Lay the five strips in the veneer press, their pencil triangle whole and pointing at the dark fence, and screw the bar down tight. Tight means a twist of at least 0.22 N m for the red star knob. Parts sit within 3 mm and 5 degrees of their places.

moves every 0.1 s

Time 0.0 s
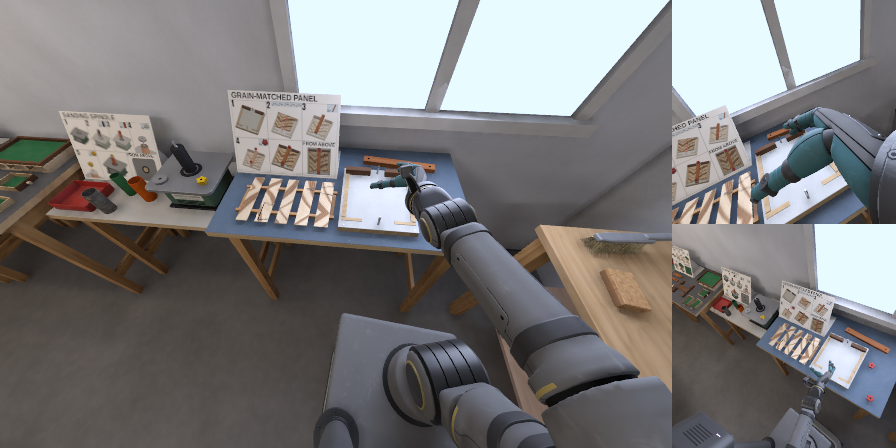C554 R530587347437547562571503570081t513490603i518589604m503589605e550553222

R501500501
B501503501
B505512502
B510523504
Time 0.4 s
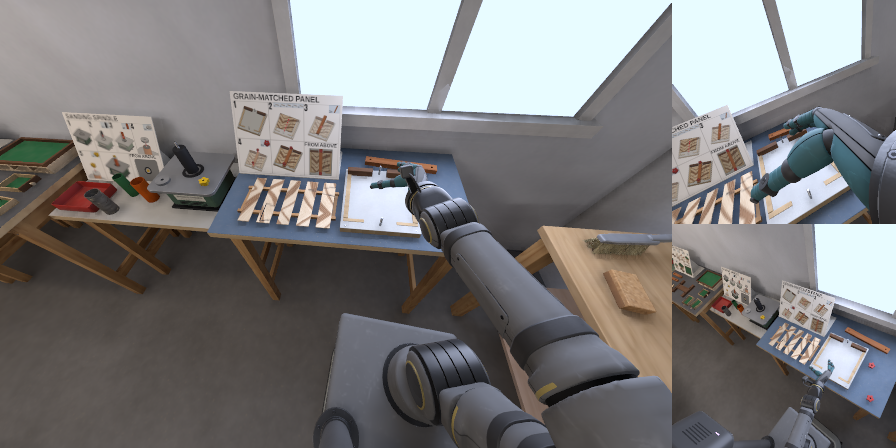C553 R527586349437546563572503570081t513490603i518589604m503589605e547552223

B514534507
B518544509
B521552510
B523556511
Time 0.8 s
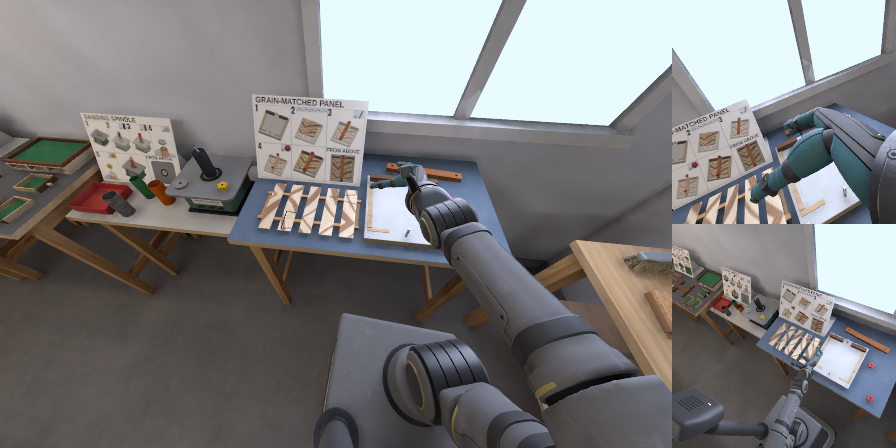C554 R527588350437547562571503570081t513490603i518589604m503589605e551554223

B523559511
B523559511
B523557511
B521552510
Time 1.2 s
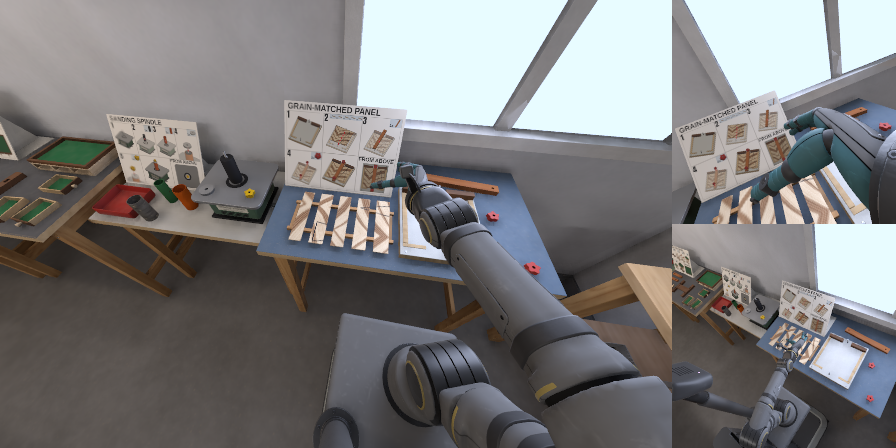C553 R527586350437547562572503570081t513490603i518589604m503589605e549552223

B518545509
B515536507
B511525505
B505513503
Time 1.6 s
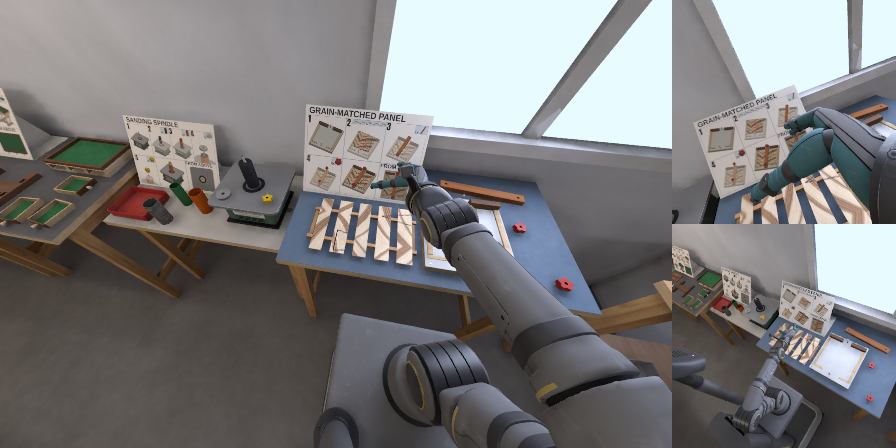C554 R533585346437547562571503570081t513490603i518589604m503589605e554551221

hold
hold
hold
hold
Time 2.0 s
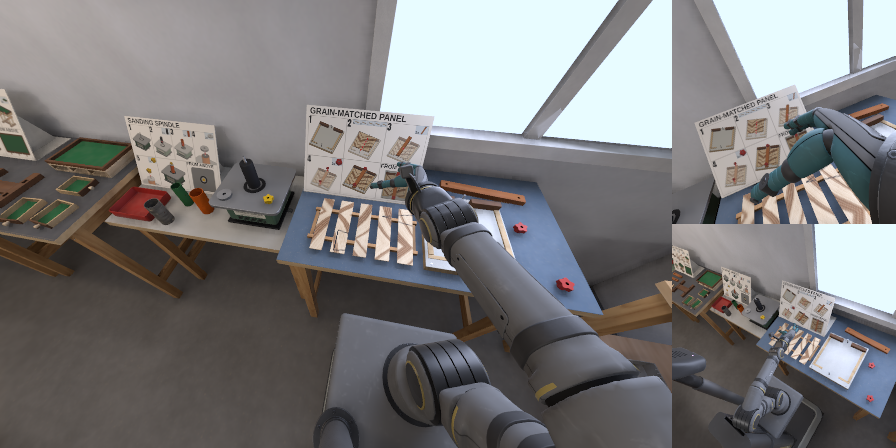C554 R529588344437547562571503570081t513490603i518589604m503589605e550555219

hold
R501500501500500499500
R502502501499499497500
R504504502498499495500
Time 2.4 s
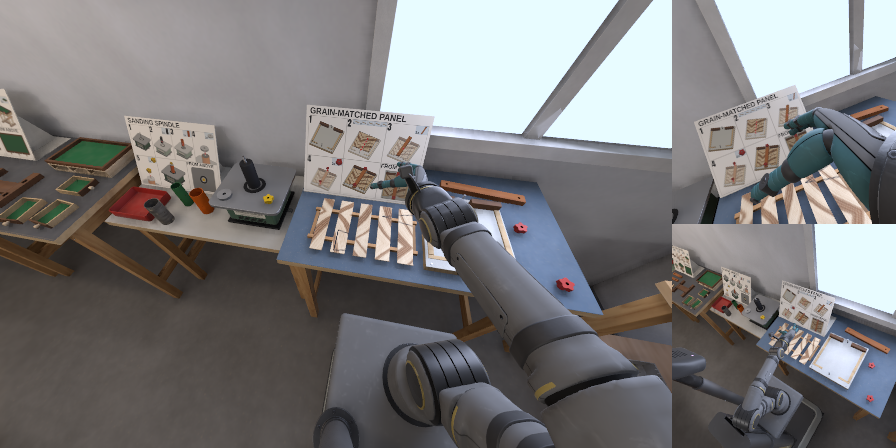C554 R530589344438548562571502570081t513490603i518589604m503589605e550555219

R505507502497498491500
R507509502496497488500e496497505
R508512502494495484500e495496507
R509514502493493481500e494496508
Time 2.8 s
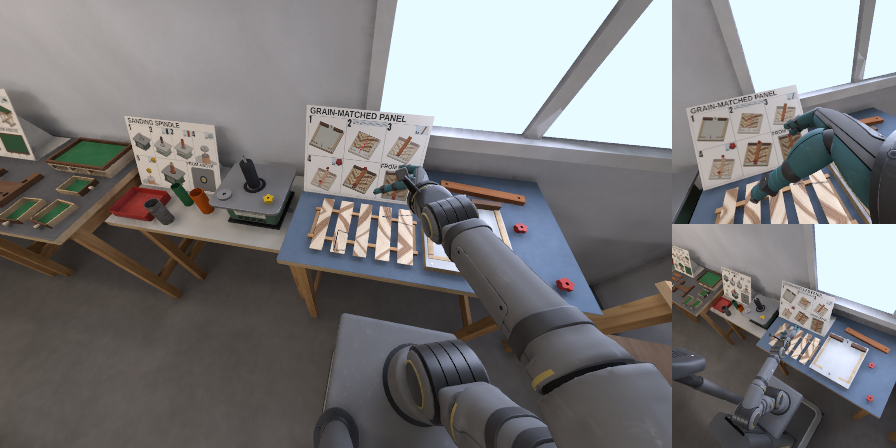C554 R532592344443560557568495573081t513490603i518589604m503589605e549554221

R509516502491491478500e495495510
R510519501490489476500e495495512
R511520500489487474500e495494513
R511522498488484473500e494494514
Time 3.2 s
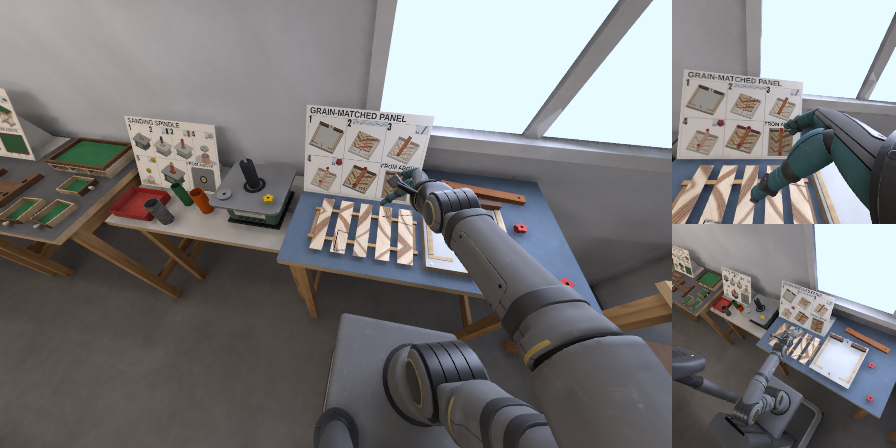C554 R535599344456579543555486582081t513490603i518589604m503589605e548552224

R510521497487480472500e494494515
R510522496486477472500e494494517
R509521496486473473500e495494518
R508520495487470474500e496494519
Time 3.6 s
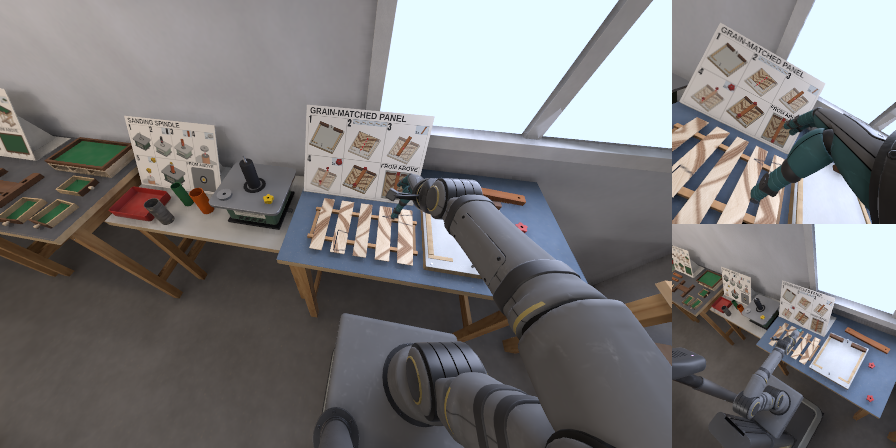C554 R539607342476595520527487595081t513490603i518589604m503589605e546550229

R507519495488467476500e496494519
R506517495489464477500e497495520
R504515496491461479500e497495520
R503512497494460481500e498496520
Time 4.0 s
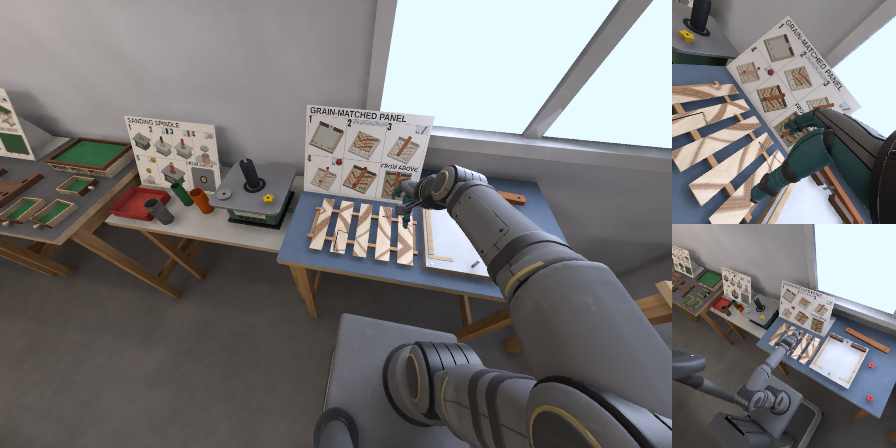C554 R541612339495600504490495599081t513490603i518589604m503589605e544548236

R502510499496459484500e499496520
R501508501499458486500e500497520
R500506503502459488500e500498520
R499504504504460490500e501498519
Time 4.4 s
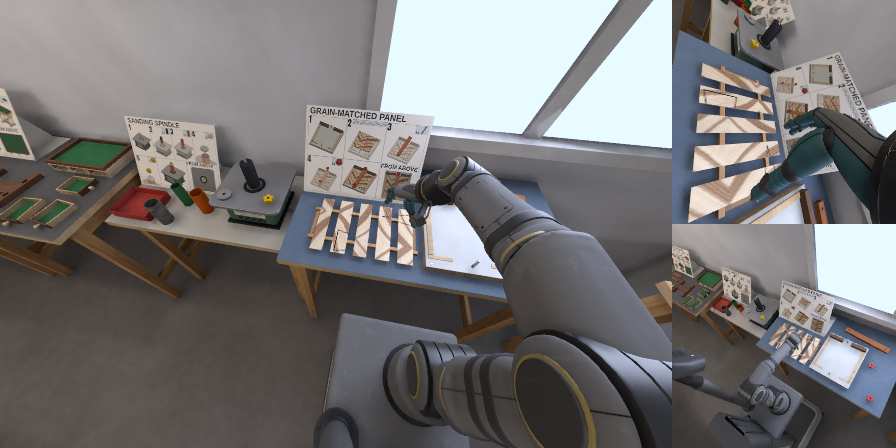C554 R542615339512599504442503581081t513490603i518589604m503589605e544547242

R499502506507461492500e501499518
R498501508508463494500
R498499509510466495500
R498498509511470496500
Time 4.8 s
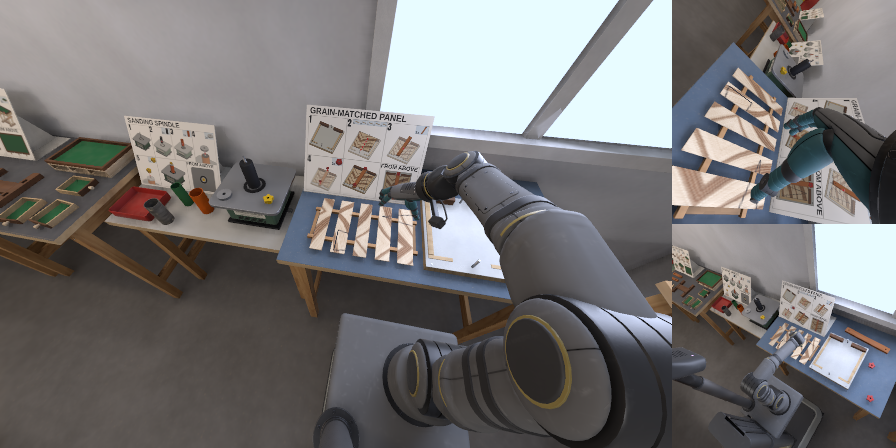C554 R541615342514597519414503551081t513490603i518589604m503589605e545547248

R498497509511473497500
R499497509511477497500
R499497509510480498500
R499498507509484499500
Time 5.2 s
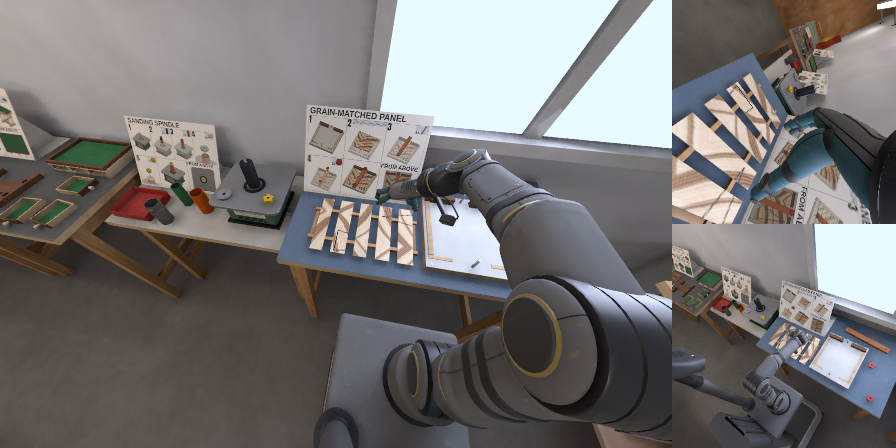C554 R540615345510593534404501527081t513490603i518589604m503589605e546547252

R499498505507488499500
R500498504505492499500
hold
hold
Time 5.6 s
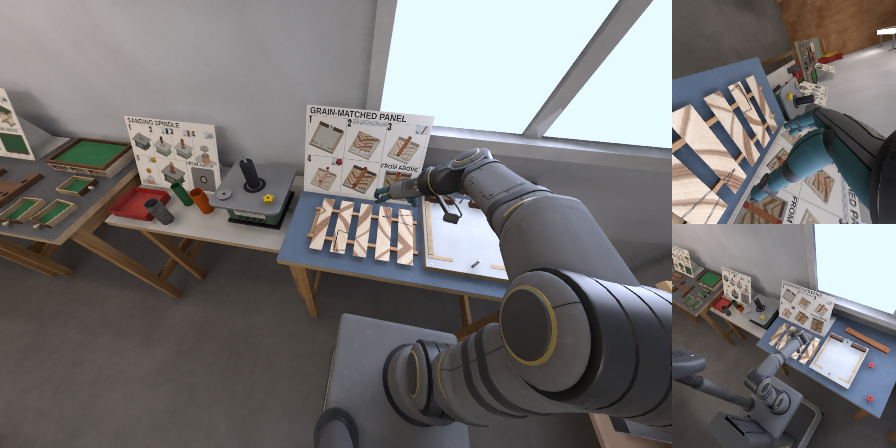C554 R540614347508591540402500518081t513490603i518589604m503589605e546547253

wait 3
Ri499500500m500492500
Ri497500500m500471494
Ri496500500m501453476
Ri496500500m502457464
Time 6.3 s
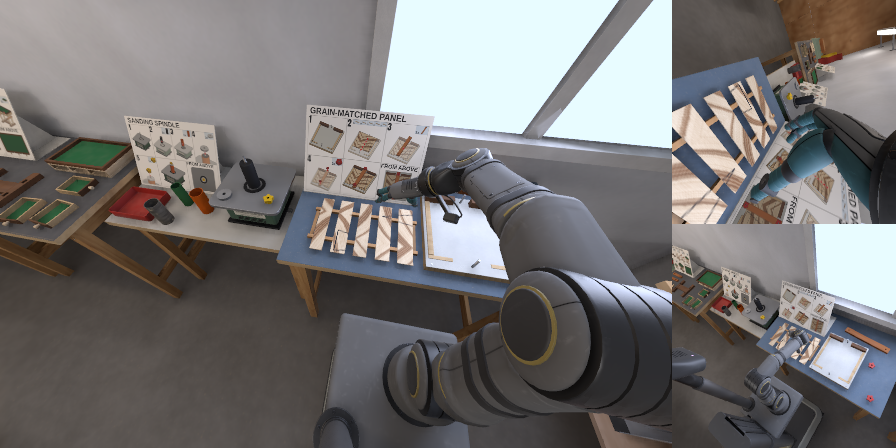C554 R540614347508591540402500518073t513490603i515589604m503561599e546547253

Rm502476467
hold
Rm500498492
Rm500499495
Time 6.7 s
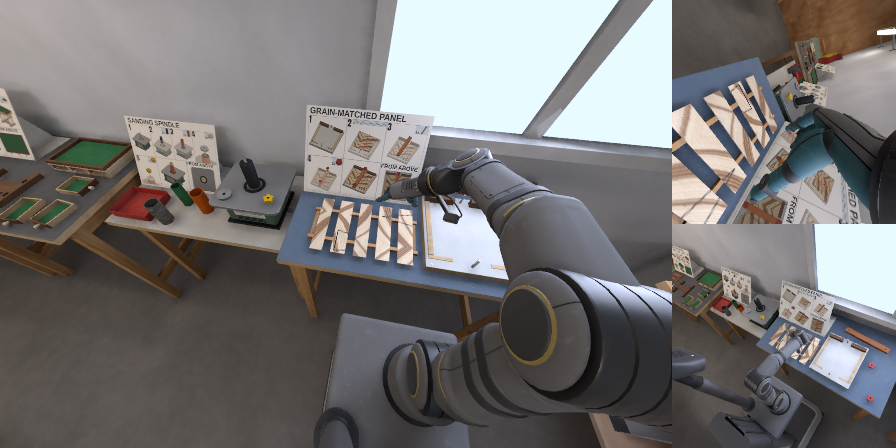C554 R540614347508591540402500518060t513489603i513588604m505537566e546547253

R500501500
R500505500e498505500
R500512500e498512500
R501520501e499520501
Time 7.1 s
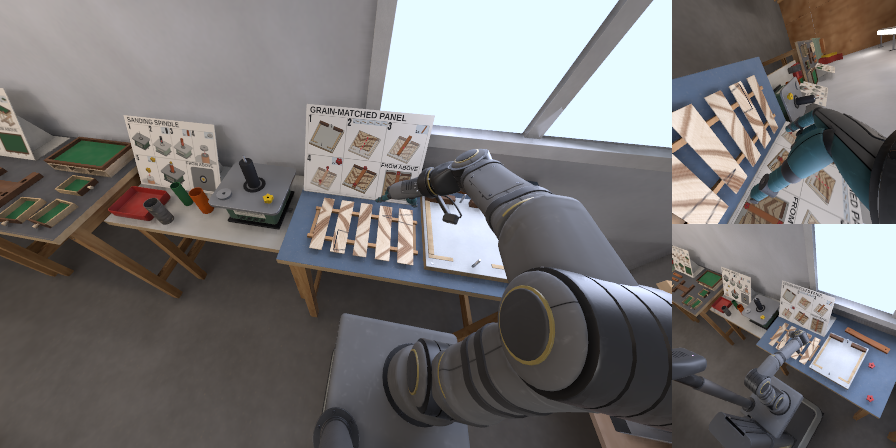C554 R540615347508591540402500518060t513489603i513588604m505536563e546548253

R501528501e500525501
R501533501e501527502
R501532500e500527501
R501529500e500527500
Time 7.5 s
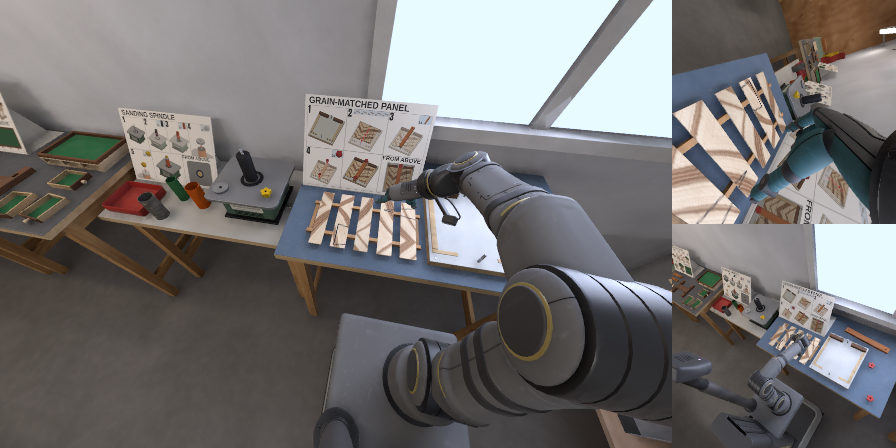C553 R542617355508591540402500518060t513489603i513588604m505536563e548548262

R500526500e500527500
R501525501e500527499
R501526501e500527500
R501526501e500527500
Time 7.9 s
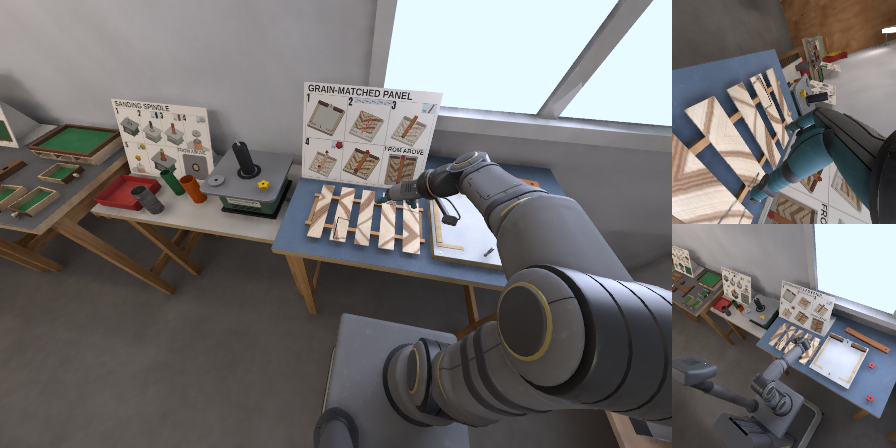C553 R539614352508591540402500518060t513489603i513588604m505536563e546545260

R500527500e500527500
R500526500e500527499
R500521500e499527498
R501514500e499521498
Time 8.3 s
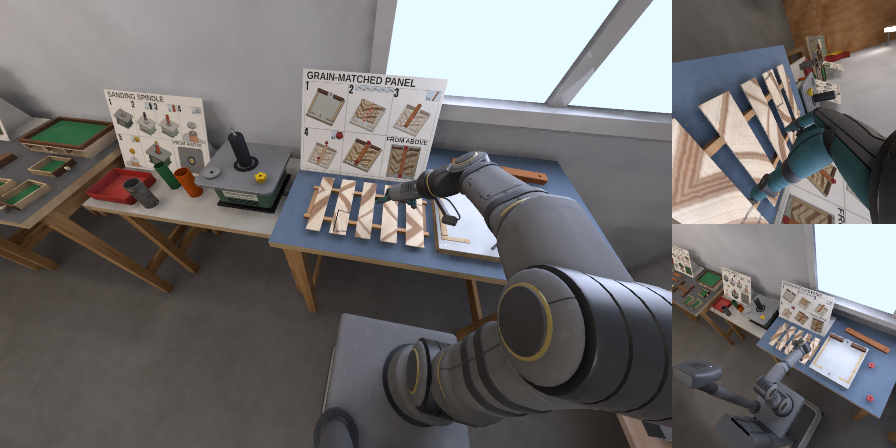C554 R541616352508591540402500519060t513489603i513588604m505536563e546548259

hold
hold
hold
hold
Rt500503501i500497501
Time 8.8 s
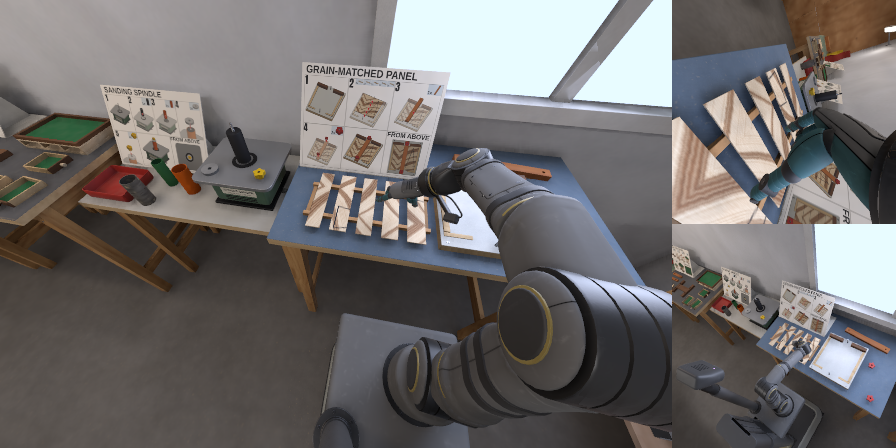C553 R542608351508591540402500518060t513489603i513588604m505536563e548541257

Rt500509501i500491501
Rt500511501i500488501
R500500501t500512500i500490500
Rt500504500
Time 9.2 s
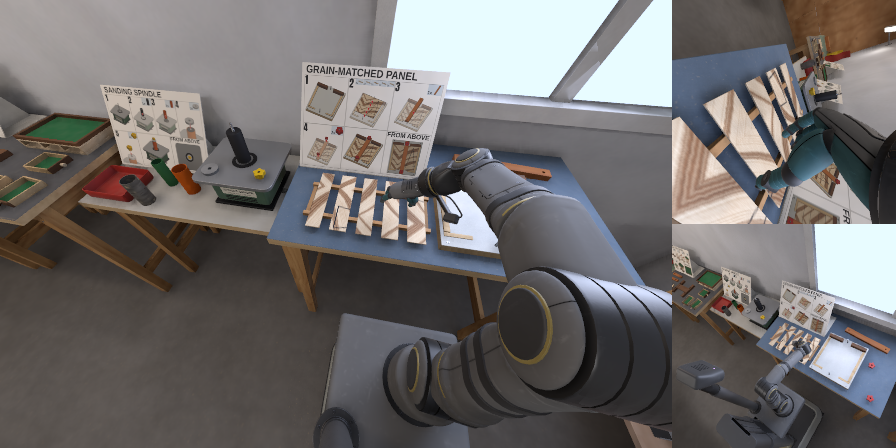C553 R542608351508591540402500518041t513502604i513574606m505536563e548541257

Rt500505500i500501499
Rt500504500i500501500
Rt500510500i500495500m500500499
Rt500501500i500498500
Rt500506500i500494500
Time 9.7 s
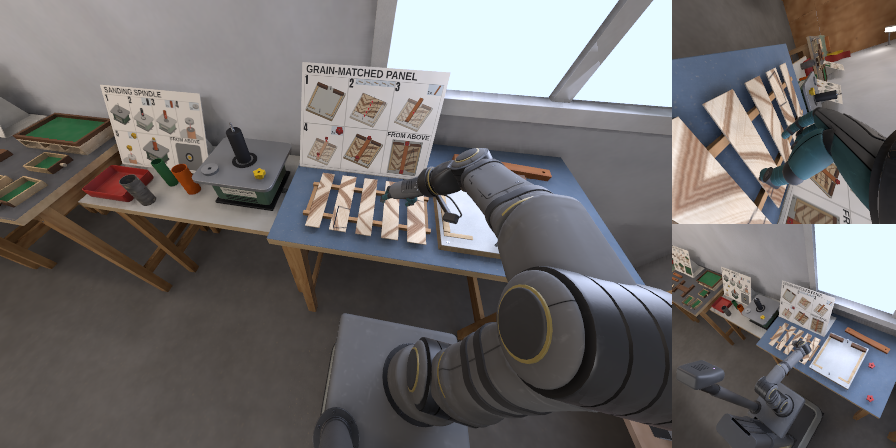C553 R542608351508591540402500518033t513509605i513572606m505536562e548541257

Rt500497500i500501500
hold
hold
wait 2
R501507504
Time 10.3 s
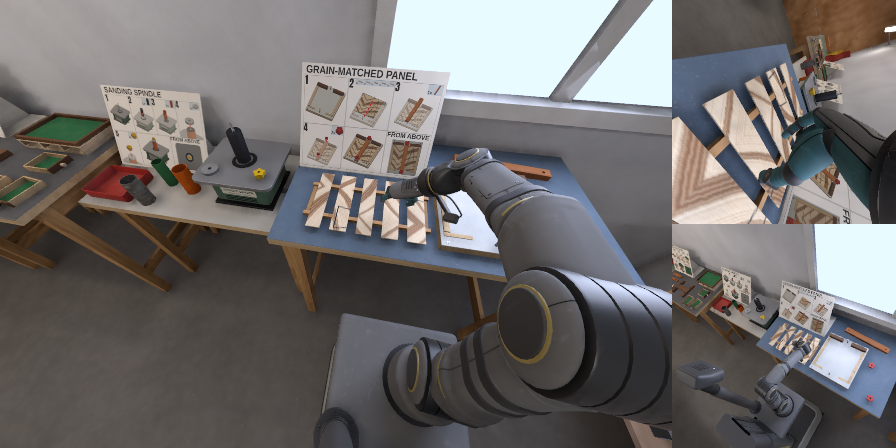C553 R542608351508591540402500518036t513506605i513572606m505536562e548541257

R501515508
R501521512
R501522513500500501500
R501521511
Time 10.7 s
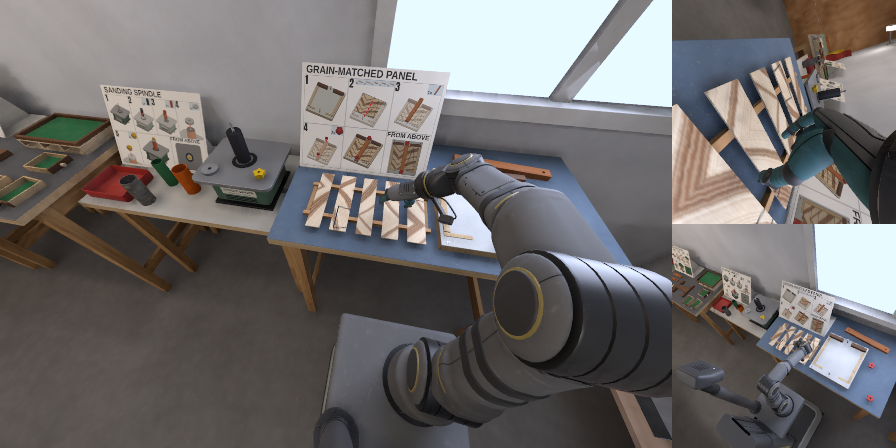C553 R542613353508591540402500518036t513506605i513572606m505536562e549542262

R501519507
R501514504
R500509502
hold
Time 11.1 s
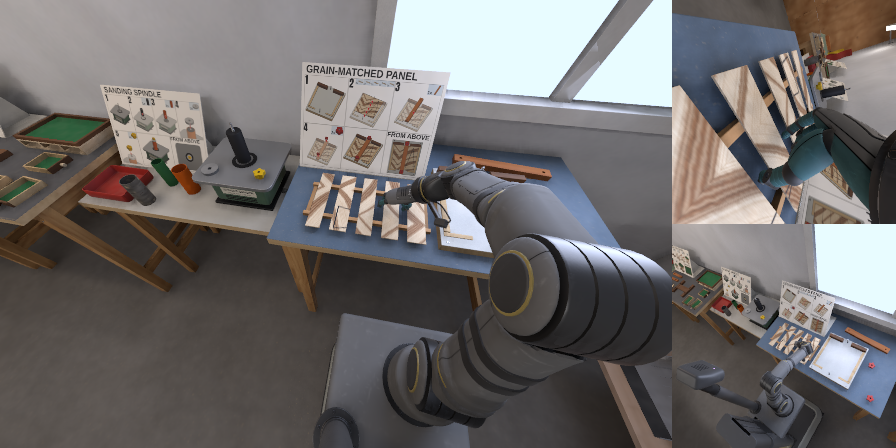C553 R543619356507591540402500518036t513506605i513572606m505536562e550543266

hold
R501500500
Rt500503500i500499500
Rt500502500
Rt500506500i500495500m500500499
Rt500502500i500497500m500500501
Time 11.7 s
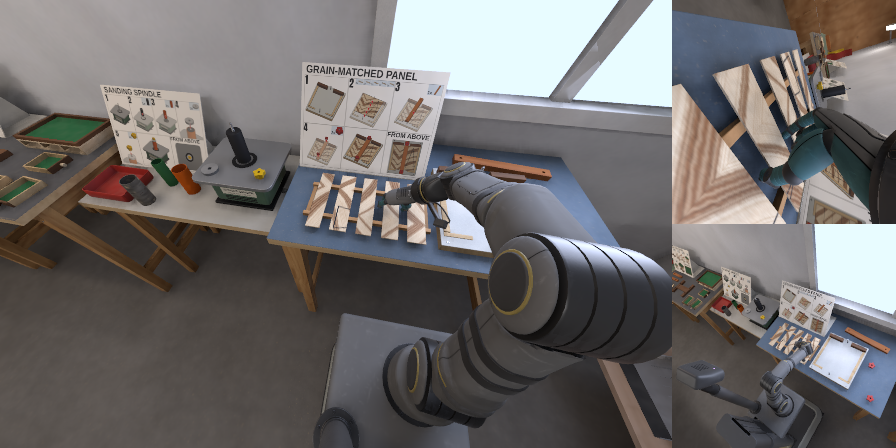C553 R543620356507591540402500518033t513508605i513571606m505536562e550543266

Rt500504500i500497500m500501500
Rt500499500i500501500m500500501
Rt500501500i500498500
Rt500504500i500495500
Ri500495500
Rt500504500i500496500
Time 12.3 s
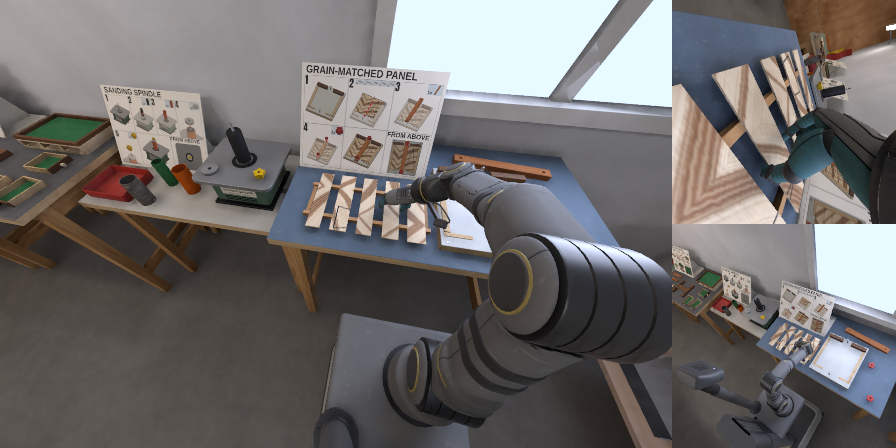C553 R543620356507591540402500518026t513512605i513565605m505536563e550543266

Ri500496499
Rt500508499i501491499m500500498
Rt500512498i501488498m500500497
hold
R500499500t501514498i501487498m500500497
R501494500m500500497
R502488500t501513498
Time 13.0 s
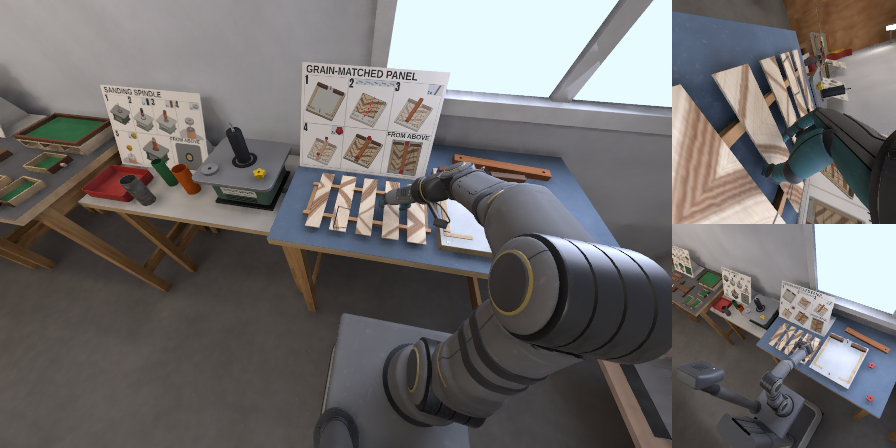C553 R542619356507591540402500518025t513513605i513565605m505536558e550543266

R504478500m500500497
R505471500
R507464500
R507463500m500500498
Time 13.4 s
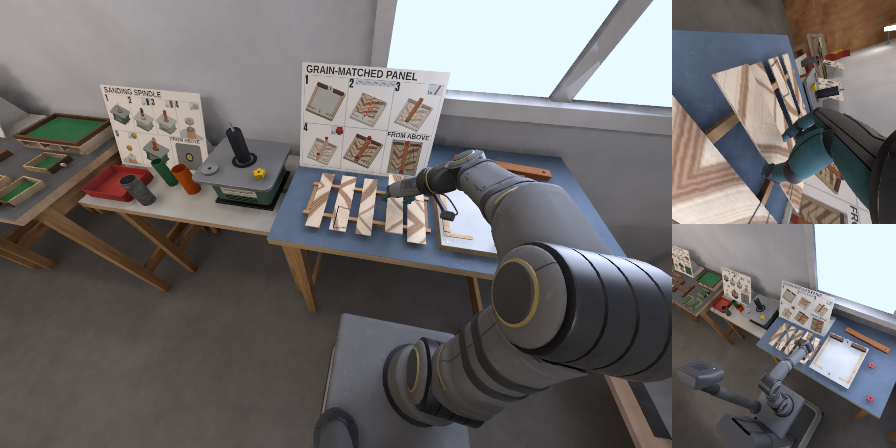C553 R544611356507591540402500518025t513513605i513565605m505536556e549542263

R506472500
hold
R502494501m500501498
hold
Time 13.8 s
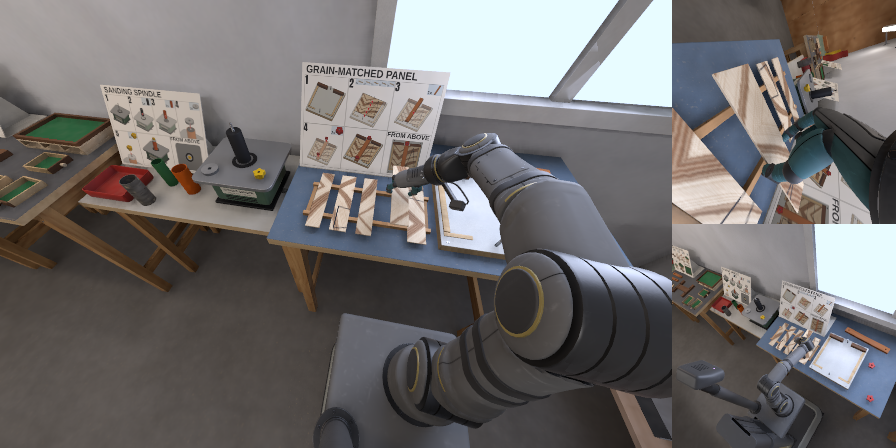C553 R545604356507591540402500518025t513513605i513565605m505537554e549542261

hold
hold
hold
R509499501500508500500
R518499502500515501500
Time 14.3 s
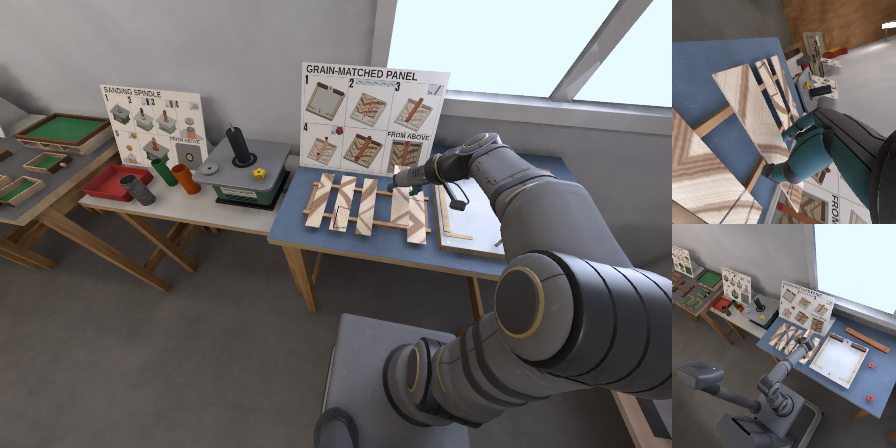C553 R546604356509591540403500522025t513513605i513565605m505537553e549542261

R525499503500521501500
R527500504500523501500
R527500504500524501500
R527500504500524501500
